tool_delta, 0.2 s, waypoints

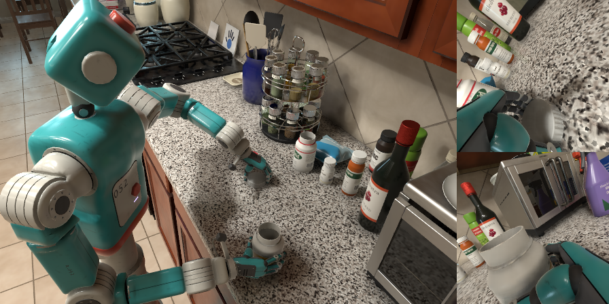R 84 612 458, 53 17 83, 85 0 -53, 63, tips 10 -9 81, 14 70 82, 3 68 83, -8 68 80, -18 66 69. L 82 661 734, 0 100 0, -99 0 11, 51, tips 10 0 82, 14 -61 83, 3 -61 83, -8 -61 80, -18 -59 72. Camera 674, 0 61 79, 100 0 0

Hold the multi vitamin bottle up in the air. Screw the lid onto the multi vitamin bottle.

R500500500t500499500i500501500m500496500r500495500l500496502 L500500500500500500485t500495500i500502500m500501500r500505500l500503500
